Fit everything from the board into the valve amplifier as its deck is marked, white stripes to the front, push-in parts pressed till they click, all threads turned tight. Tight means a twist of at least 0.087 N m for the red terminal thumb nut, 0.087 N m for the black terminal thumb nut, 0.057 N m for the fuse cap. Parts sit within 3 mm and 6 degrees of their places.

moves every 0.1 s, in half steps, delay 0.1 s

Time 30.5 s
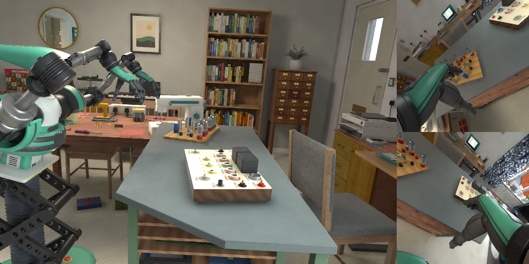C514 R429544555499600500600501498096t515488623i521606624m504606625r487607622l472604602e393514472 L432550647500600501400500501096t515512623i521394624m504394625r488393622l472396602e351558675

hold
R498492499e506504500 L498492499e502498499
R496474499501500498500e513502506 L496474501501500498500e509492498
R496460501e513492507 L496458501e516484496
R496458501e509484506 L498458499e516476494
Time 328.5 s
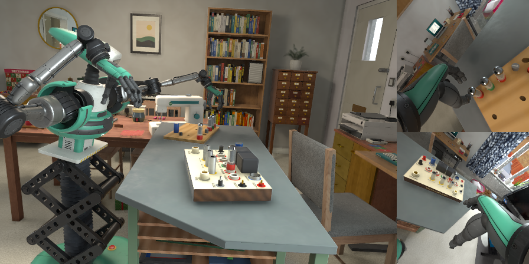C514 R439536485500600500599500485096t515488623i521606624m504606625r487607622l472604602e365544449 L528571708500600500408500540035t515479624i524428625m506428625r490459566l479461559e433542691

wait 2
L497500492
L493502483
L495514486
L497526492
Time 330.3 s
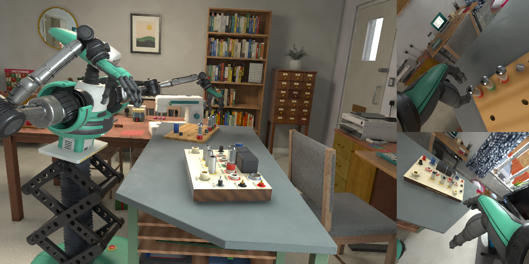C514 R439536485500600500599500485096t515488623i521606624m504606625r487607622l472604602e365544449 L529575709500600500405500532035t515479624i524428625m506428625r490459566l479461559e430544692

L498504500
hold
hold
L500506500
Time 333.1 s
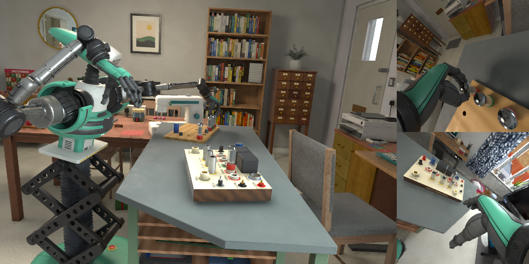C514 R439536485500600500599500485096t515488623i521606624m504606625r487607622l472604602e365544449 L528584709501600500424500434023t515473624i524435625m506435625r490460559l478460553e424546696

L500500500500546500500t500501500i500497500m500497500
L500500500500586500500t500502500i500496500m500497500
L498498502500600498500i500498500
L500496502498600498500t500502500m500498500r499500501l500500501
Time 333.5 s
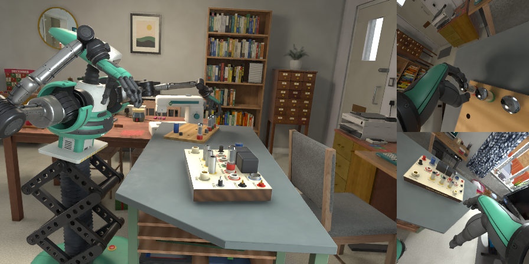C514 R439536485500600500599500485096t515488623i521606624m504606625r487607622l472604602e365544449 L528584709499600500408499461028t515475624i524431625m506432625r491460560l479460553e422546697

L502496502498596498500r499500503l501502503
L504498500498590498500r499500504
L502500500500576498500t500497500i500503500m500504500r500500505l500501505
L500500498500544498500i500504500
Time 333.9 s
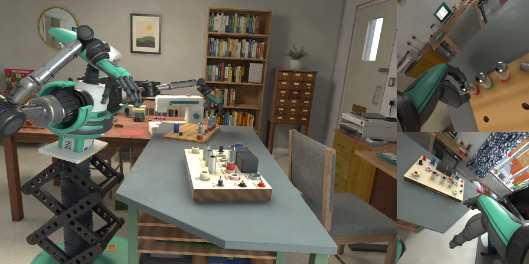C514 R439536485500600500599500485096t515488623i521606624m504606625r487607622l472604602e365544449 L528584709499600500404499530031t515476624i524431625m506430625r490460562l479461556e428547694

L500500500t500496500m500505500
Li500504500m500505500
Lt501500500i500500501m500501500
L500500500500500500500t501488497i499505499m500505498r500500499l501499499
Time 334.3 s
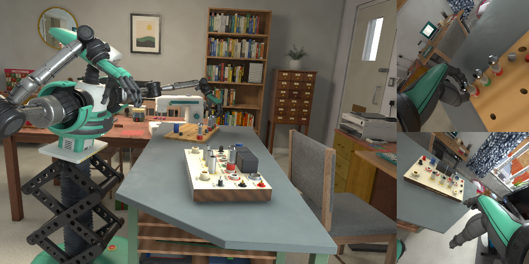C514 R439536485500600500599500485096t515488623i521606624m504606625r487607622l472604602e365544449 L528584709500600500412500548024t515474624i524434625m506435625r490460566l478461559e434546690

Lt502476492i498510496m499509495r500500497l501500497
Lt503470489i498514495m499513494l501500497
Lt503472490r500500497l501500497
L498498500500490500500i498515495m500513495r500500497l501500497
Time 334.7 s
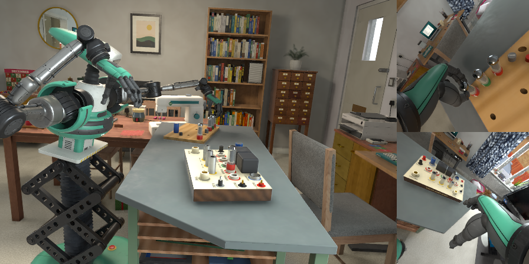C514 R439536485500600500599500485096t515488623i521606624m504606625r487607622l472604602e365544449 L528584709500600500412500548021t515471623i523435625m506436624r490460563l479461557e434547690

L498498500500464500500e458496529
L498500500500440500500r500500497l500500498
L498500500500428500500l500499498
L498500500500426500500r500499497
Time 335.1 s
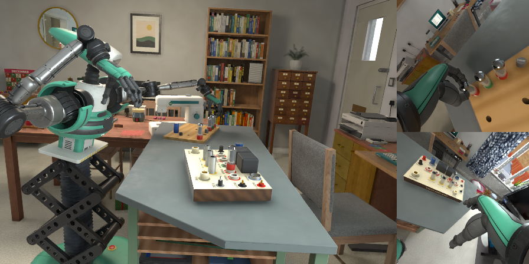C514 R439536485500600500599500485096t515488623i521606624m504606625r487607622l472604602e365544449 L528584709500600500403500525020t515471624i523435625m506436625r490460560l479461554e426546695

L500500500500426500500
L502498498500434500500t502481494i499510497m499509496r500500499
L502498500500462500500t500496499i500502499m500502499r500501501
L500498500t500501500i500499500m500499500l500500501
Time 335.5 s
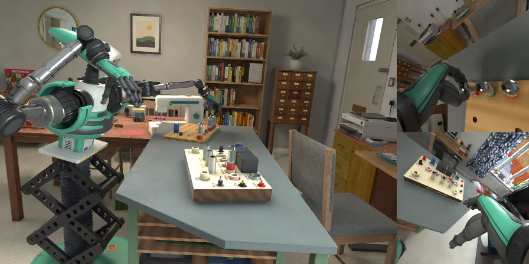C514 R439536485500600500599500485096t515488623i521606624m504606625r487607622l472604602e365544449 L528584709500600500404500474021t515471624i523435625m506436625r491459558l479460552e421546698

L498498500500498500500t500501500i500499500m500499500r500500501
Lt500501500i500498500m500498500
Lt500502500i500498500m500498500
L500500500500512500500t500503500i499497500m500497500
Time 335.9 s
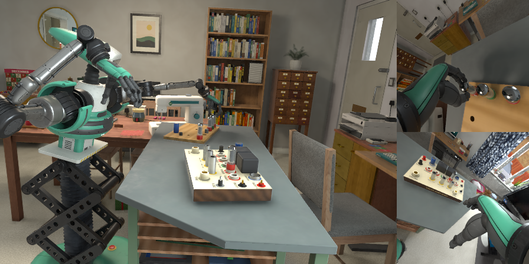C514 R439536485500600500599500485096t515488623i521606624m504606625r487607622l472604602e365544449 L528584709500600500405500468025t515474624i524433625m506434625r491460559l479460553e421546698

L500500500500548500500
L500500502500580500500i500499500m500498500r500500502l500500502
L502498500498592500500m500498500
L502498500500590500500r499499504
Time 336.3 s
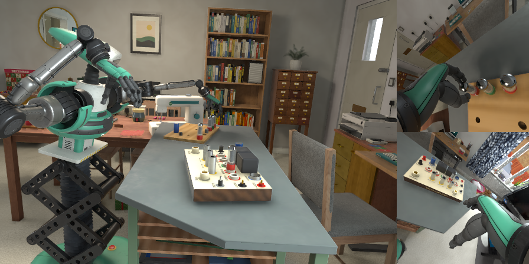C514 R439536485500600500599500485096t515488623i521606624m504606625r487607622l472604602e365544449 L528584709500600500400500499031t515476624i523430625m506431625r491460560l479460554e422547697

L502498500500572498500t500496500i501504500m500504500r499500505l500501505
L500502498500540498500
Li500504500m500504500r500500503
L498500502t500500501i500504500m500504500
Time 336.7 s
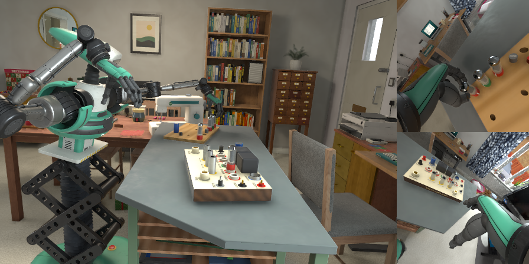C514 R440536485500600500599500485096t515488623i521606624m504606625r487607622l472604602e365544449 L529584709500600500412500547026t515474624i524433625m506433625r490460565l478461559e433546690

Lt500501500i499500500m501500500
Lt501489498i499504499m500504499r500500499l501500499
Lt503477492i499509497m500508496r500500497l501500497
Lt504469488i498514495m499513494
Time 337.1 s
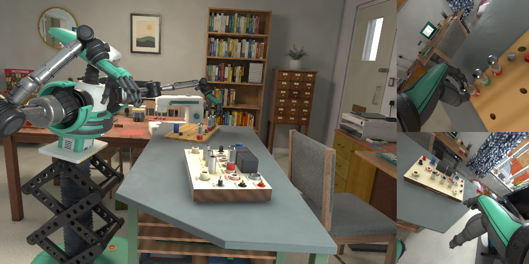C514 R439536485500600500599500485096t515488623i521606624m504606625r487607622l472604602e365544449 L528584709500600500412500548024t515474624i523434625m507435625r490460566l479461560e433546690

Lt503472489m499513494r500500497l501500497
L500492500i498516495m499515494r500500497l501499497e498488500
L500476500e502486496
L498456500t502473490r500500497l500500498e504486494
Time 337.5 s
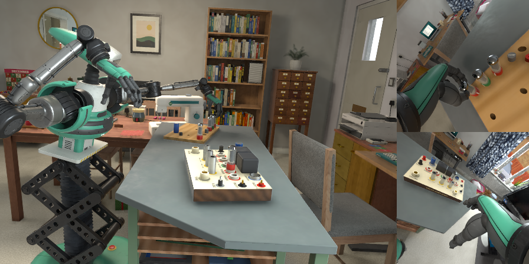C514 R439536485500600500599500485096t515488623i521606624m504606625r487607622l472604602e365544449 L528584709500600500412500548020t515470623i524434625m506436625r490460562l479461556e433546690

L498436496l500500498e507474490
L499420490r500499497l500500498
L500406476500498500500
L501404460500496500500
